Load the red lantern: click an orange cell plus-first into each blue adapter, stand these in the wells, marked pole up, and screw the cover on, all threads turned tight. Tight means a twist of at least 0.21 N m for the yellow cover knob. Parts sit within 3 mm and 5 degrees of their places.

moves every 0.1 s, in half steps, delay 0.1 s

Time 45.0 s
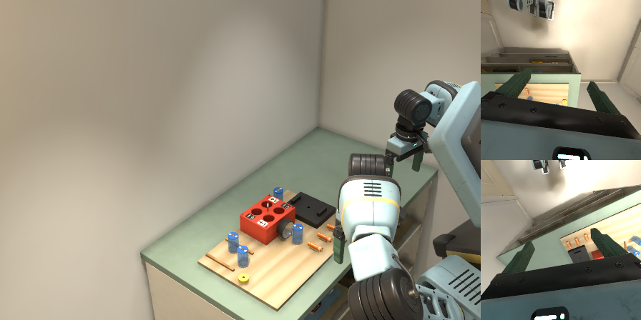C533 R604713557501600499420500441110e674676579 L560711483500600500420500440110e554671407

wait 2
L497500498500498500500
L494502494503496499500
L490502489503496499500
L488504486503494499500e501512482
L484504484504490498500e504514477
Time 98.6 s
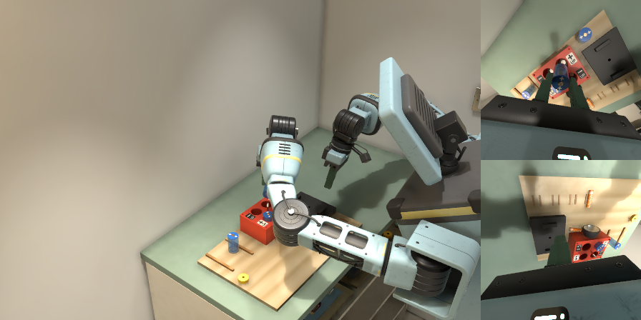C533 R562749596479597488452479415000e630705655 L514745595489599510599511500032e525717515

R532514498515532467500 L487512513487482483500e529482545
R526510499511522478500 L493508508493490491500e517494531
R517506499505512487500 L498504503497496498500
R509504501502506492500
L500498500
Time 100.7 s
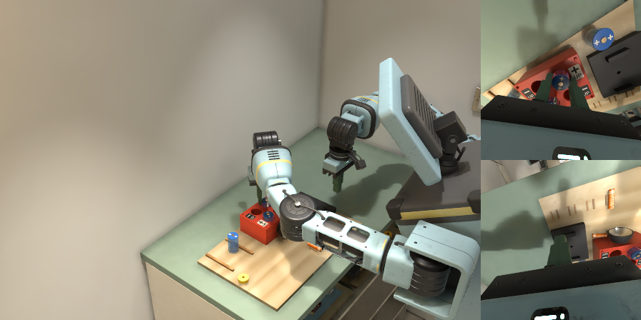C533 R568752595501600500432501427000e623700649 L512765597502600497599498512032e530721525

hold
hold
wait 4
L500496500
L500482500
L498466499
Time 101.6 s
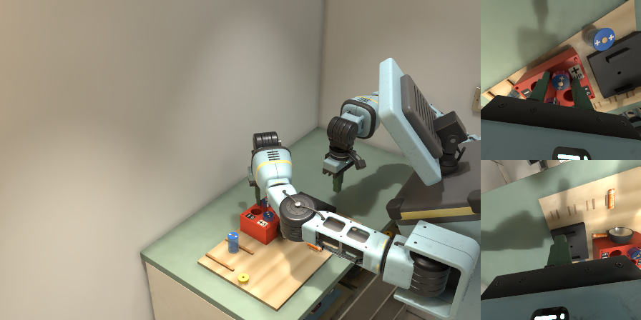C533 R568752595501600500432501427000e623700649 L512765597502600497599498512043e530721525

L493456491
R498500499 L486454480502500501507
R493502496 L471462459
R483506493 L454470440e474476445
R463512488 L439482422502500501500e467480427
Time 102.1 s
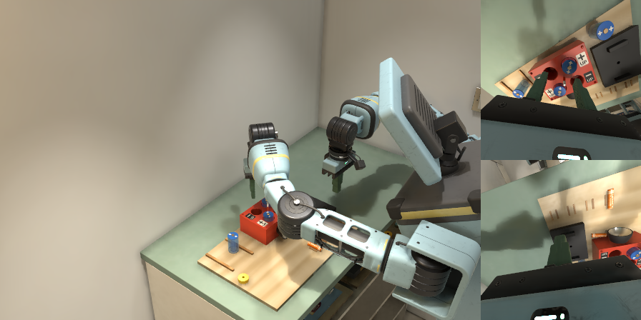C533 R567752595501600500432501427000e622700648 L508754591502600498599499512050e528716522

R440520480 L431490413e467494418
R418532470 L430512410502500501500e469510423
R405538467 L435524417
R411544470 L449536433
R426544475 L464538451502500501500
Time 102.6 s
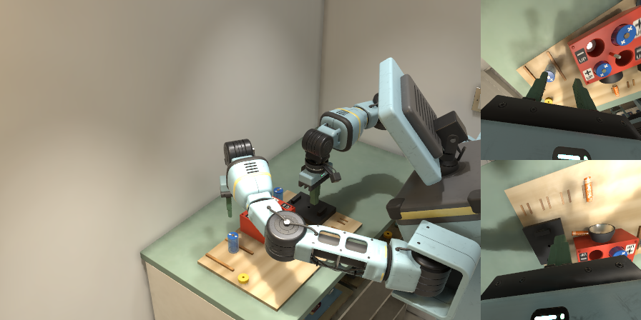C533 R547760588501600500432501427000e609704637 L490756568500600500599500512050e520715501

R451534485 L480528472
R472522493 L491516488
R488510497
L500502500
hold
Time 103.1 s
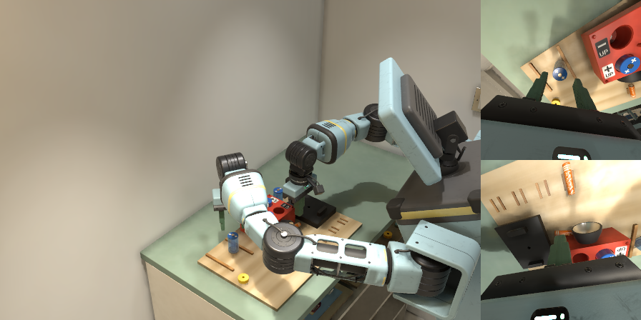C533 R538767586501600501432501427000e601710628 L486761563500600500599500512050e518719494

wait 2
R496506502 L500510500
R492516505 L498520499
R489528507 L497534498
R488536509 L497540501
R490540508e498514499 L498536499
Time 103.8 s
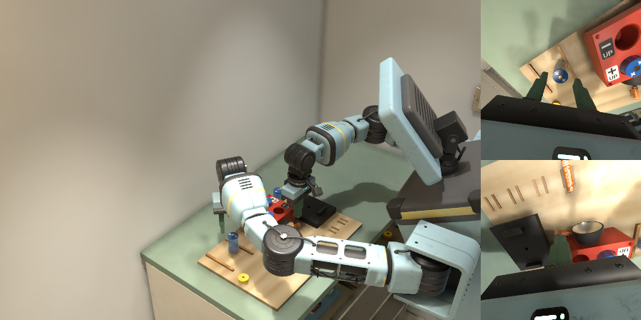C533 R536770586501600500432501427000e600712628 L485765563500600500599500512050e518721494

R494538506 L500526500
R498528503 L500512500
R500522500 L500506500500500500460
R500514500 L500500500500500500460
R500508500 L500500500500500500460
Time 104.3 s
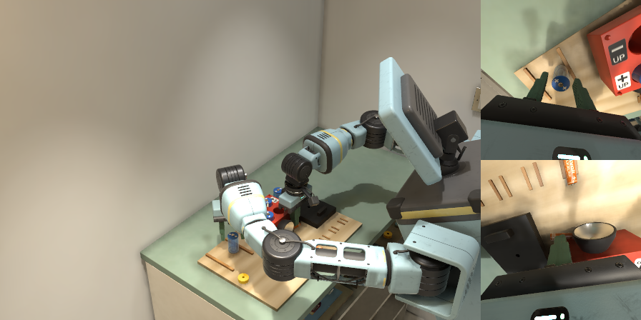C533 R535779588501600500432501427000e599716628 L485771563500600500599500512041e518724493

R504506498
R506508494
R511508490
R515508486
R518508485
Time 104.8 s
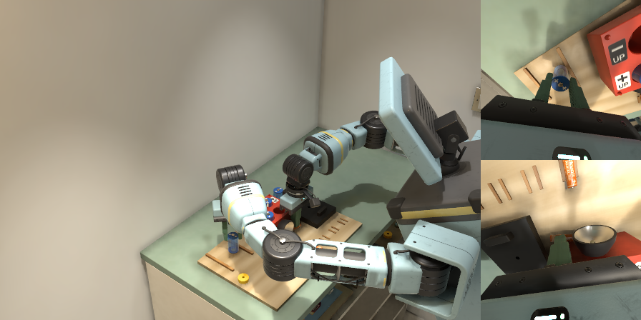C533 R536779587500600501432501427000e600716628 L485771562500600500599500512032e518724494

R520508486 L500498500
R518508490 L500492500
R514508492 L500484500
R509506496 L500478500
R504504500 L502478501503500499500
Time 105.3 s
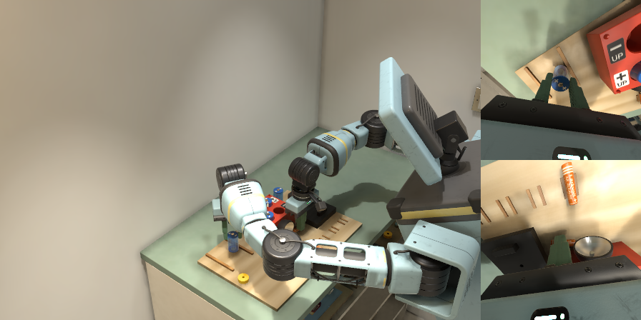C533 R540779582500600501432500427000e600716629 L485769562500600500599500512032e518723493

R503494502 L510478503512500500500
R502480501 L517478503522502502500
R500458500 L528472503536504503500
R501444498500498500523e504466498 L539464505549504503500
R500438500501492503500e505462499 L549458503557502501500
